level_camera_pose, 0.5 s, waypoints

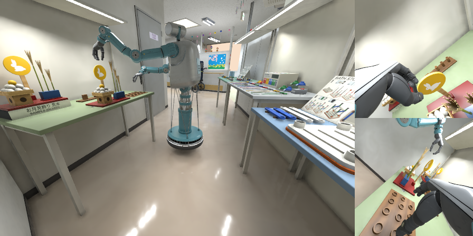R -481 160 1614, -7 94 -35, -47 -34 -81, 96, tips 15 -9 124, 21 103 125, 4 103 125. L -666 -82 1217, -4 100 -2, 97 3 -24, 27, tips 15 -26 124, 21 -67 126, 5 -68 125. Base. Camera 1036, -1 37 93, 100 1 0
R380540654493594465453466419096t500500500i500500500m500500500 L333480554496600498597503476027t500500500i500500500m500500500 B500500500

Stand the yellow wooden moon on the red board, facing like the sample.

Ri500500499m500501500 L371480532496600498597503476027
